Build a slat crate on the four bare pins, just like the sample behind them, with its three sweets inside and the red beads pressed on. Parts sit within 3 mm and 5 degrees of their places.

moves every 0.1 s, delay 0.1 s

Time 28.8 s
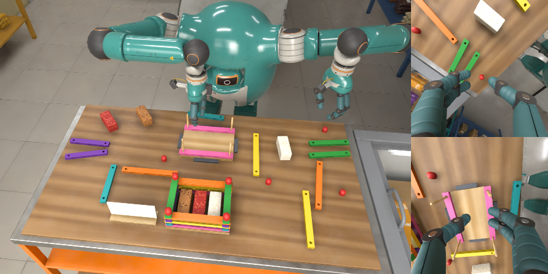C548 R485682435500600497529503596031t500475646i512523647m488523647e418635467 L591674437500600500446500584031t500525646i512476647m488476647e648638482

R451497462501534500500e482502512
R450503462501535500500e486506508
R450503462501535500500e489505507
R450503462500535499500e494503503
R450503462500535499500e497503501
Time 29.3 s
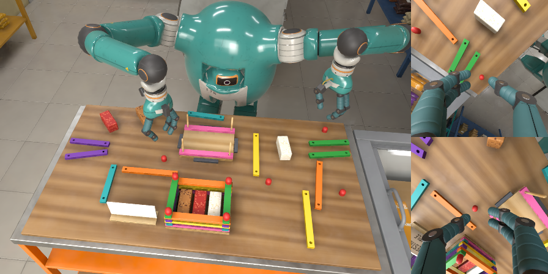C548 R458682414500600500581500559031t500475646i512523647m488523647e411636471 L591675437500600500446500584031t500525646i512476647m488476647e647638482

R450504462500535500500
R450505463500534500500
R453509464500531499500
R456514466500526499500
R464525472499517500500
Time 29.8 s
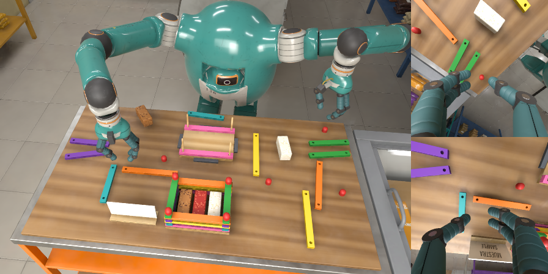C548 R432687395503600501600497503031t500475646i512523647m488523647e416641466 L591675437500600500446500584031t500525646i512476647m488476647e648638482

R474532479499508501500
R486531488
R495523495
R499511499
hold
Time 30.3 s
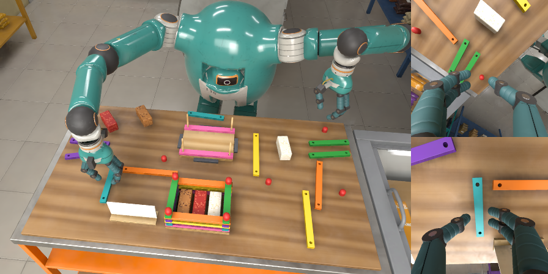C548 R424700389502600500600498495031t500475646i512523647m488523647e418648463 L591675437500600500446500584031t500525646i512476647m488476647e648638482

R501500500
hold
hold
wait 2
R499505501t500505500i500495500m500495500e498498502
R499511502500501500500
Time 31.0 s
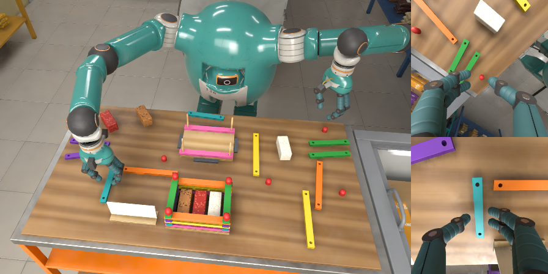C548 R424700389502600500600498496031t500475646i512523647m488523647e417648463 L591675437500600500446500584031t500525646i512476647m488476647e648638482

R499512502t500505500i500495500m500495500
R500511501t500505500i500494500m500494500
Rt500505500i500495500m500495500
R500502500t500505500i500495500m500494500
Rt500506500i500494500m500494500
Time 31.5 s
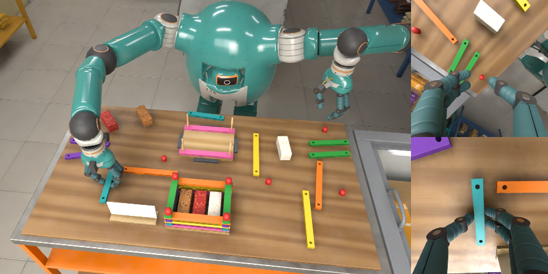C548 R424704389502600500600498495017t500482646i512515647m488516647e416649464 L591674437500600500446500584031t500525646i512476647m488476647e648638482

Rt500502499i500498499m500498499
Rt500505497i500497498m500497498
Rt500507497i500496498m500496498
hold
hold
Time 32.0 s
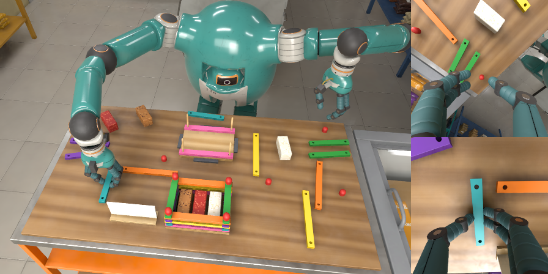C548 R424704389502600500600498495014t500482646i512514647m488514647e416649464 L591675437500600500446500584031t500525646i512476647m488476647e648638482

R503494502
R508486505
R521479516
R534477528
R542477535500501500500
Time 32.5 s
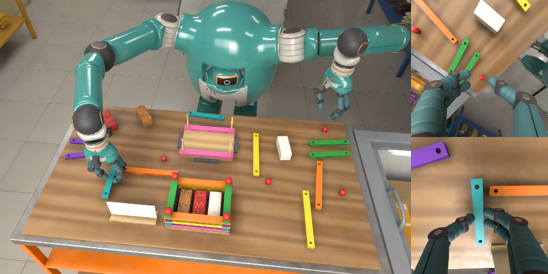C548 R430698394502600500600498495014t500483646i512514647m488514647e412645468 L591675437500600500446500584031t500525646i512476647m488476647e648638482

R546479538e489482515
R547481539501502499500e494482511
R548483539e498484508
R547483538
R545485537501501500500
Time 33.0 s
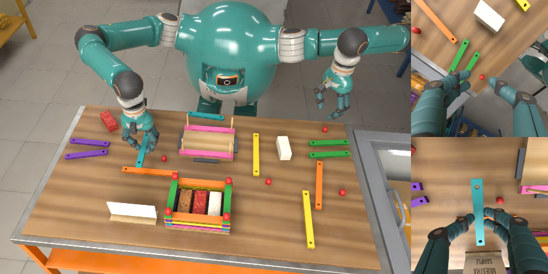C548 R455687414502600499600498493014t500483646i512514647m488514647e408636473 L591674437500600500446500584031t500525646i512476647m488476647e647638482

R543485535501502500500
R540487532
R530491524
R520495516
R509499507
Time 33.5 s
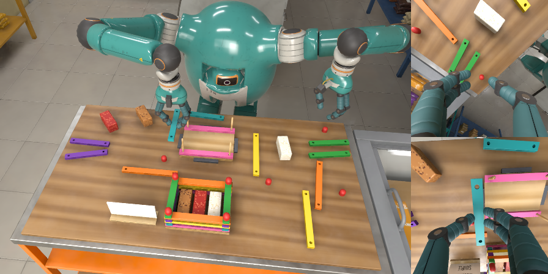C548 R475681431502600500600498491014t500483646i512514647m488514647e413631472 L591675437500600500446500584031t500525646i512476647m488476647e647638482

R503500502
hold
hold
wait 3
R502501499
R506502499
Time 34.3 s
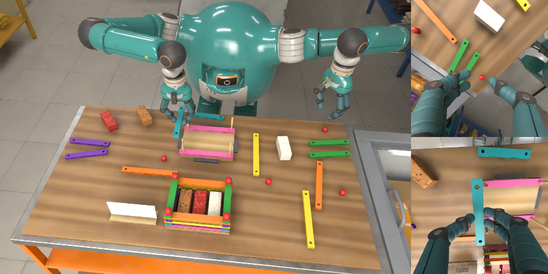C548 R476681432502600500600498491014t500483646i512514647m488514647e413631472 L591675437500600500446500584031t500525646i512476647m488476647e647638482

R510504499499501499500
R511505499e505498497
R507506500
R503507500
R500507500
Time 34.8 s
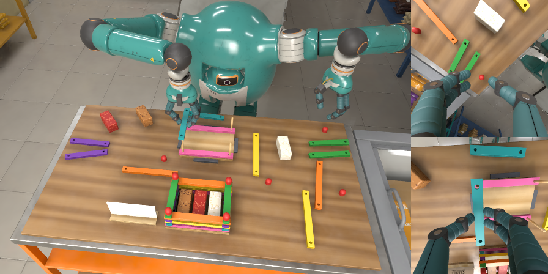C548 R481683432503600499599497490014t500483646i512514647m488514647e415632470 L591674437500600500446500584031t500525646i512476647m488476647e647638482

R500506500
hold
R500501500
hold
hold
R500508500
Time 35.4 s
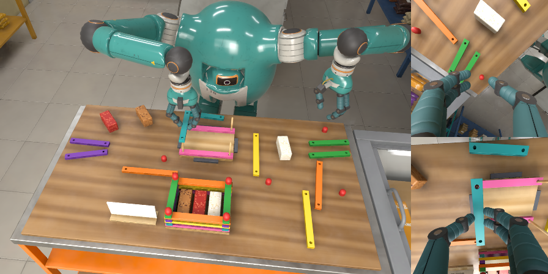C548 R481685432503600499599497490014t500483646i512514647m488514647e415632470 L591675437500600500446500584031t500525646i512476647m488476647e647638482

R500518500i500495498m500495498
R500525500
R500527500
R500522500
R500514500
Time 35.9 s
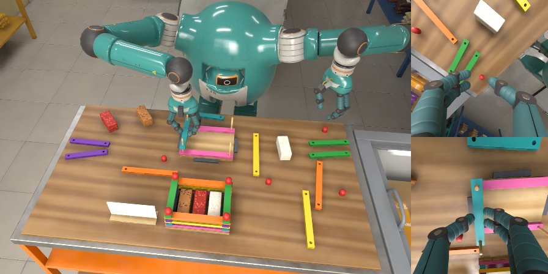C548 R481696432503600499599497490014t500483646i512514647m488514647e414638468 L591675437500600500446500584031t500525646i512476647m488476647e647638482

R500506500
hold
hold
R500500500t500504499i500497499m500496499
R500501500t500502500i500499500m500499500
Rt500499500i500501500m500501500
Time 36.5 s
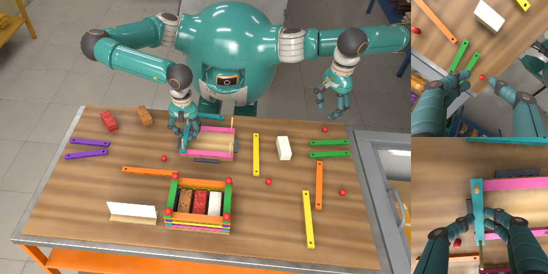C548 R481699431503600499599497490014t500483646i512514647m488514647e414639468 L591675437500600500446500584031t500525646i512476647m488476647e647638482

Rt500498500i500502500m500502500
Rt500497500i500503500m500504500
Rt500496500i500505500m500505500
Rt500495500i500508500m500507500
Ri500506500
